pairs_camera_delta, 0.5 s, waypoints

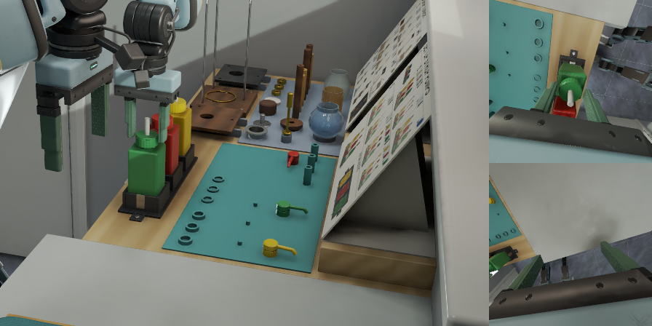R -213 -26 978, -7 90 42, -30 39 -87, 110. L -181 -56 1418, -7 90 42, -97 -16 19, 50. Base. Camera 717, 6 -90 -43

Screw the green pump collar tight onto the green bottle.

R: position x=+0 y=+0 z=+0 | L: position x=+0 y=+0 z=+0 rotation rx=+4.6 ry=-58.0 rz=-27.3 | base forward=+0 left=+0 turn_left=+0.0
